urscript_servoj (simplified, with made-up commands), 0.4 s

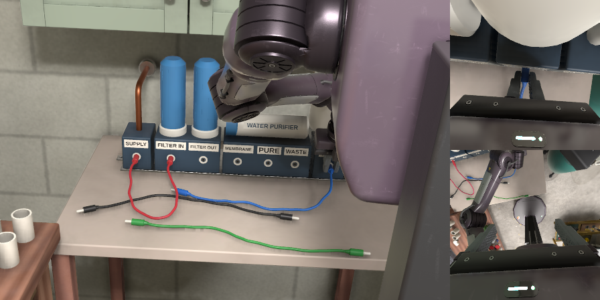R joints 163 -3 -116 82 -80 75 163, 375 43 587, 0 0 -100, 0 -100 0, 110. L joints 51 16 -65 63 -50 -51 110, 627 78 53, 41 5 -91, 13 -99 0, 14. Torso joints 846. Base. Camera -613 203 686, 89 10 -44, 14 -99 4
right: servoj([2.8417, -0.0537, -2.0220, 1.4326, -1.4012, 1.3174, 2.8503])
right: rq_move(0)
left: servoj([0.8826, 0.2830, -1.1337, 1.0924, -0.8694, -0.8961, 1.9266])
left: rq_move(222)
set_torso([0.846])
set_base([0.000, 0.000, 0.0000])

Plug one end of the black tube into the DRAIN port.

right: servoj([2.8389, -0.0565, -2.0274, 1.4282, -1.3988, 1.3185, 2.8475])
left: servoj([0.8827, 0.2788, -1.1327, 1.0905, -0.8777, -0.9053, 1.9298])
left: rq_move(190)
set_base([0.000, 0.000, 0.0005])
